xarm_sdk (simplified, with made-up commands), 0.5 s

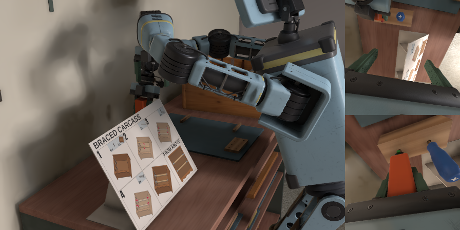R 616 31 161, 7 34 -94, -99 17 -1, 42. L 522 119 335, 1 1 -100, -98 20 -1, 110. Base. Camera -43 1412 750, 33 -87 -36, -94 -35 -2
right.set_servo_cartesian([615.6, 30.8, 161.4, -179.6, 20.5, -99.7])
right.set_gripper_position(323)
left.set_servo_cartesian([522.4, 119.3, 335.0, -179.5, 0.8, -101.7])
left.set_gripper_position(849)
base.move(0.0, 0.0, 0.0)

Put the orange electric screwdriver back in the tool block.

right.set_servo_cartesian([615.9, 29.8, 160.4, -179.7, 20.5, -100.3])
right.set_gripper_position(540)
left.set_servo_cartesian([522.3, 119.5, 335.1, -179.5, 0.8, -101.7])
base.move(0.0, 0.1, 0.0)
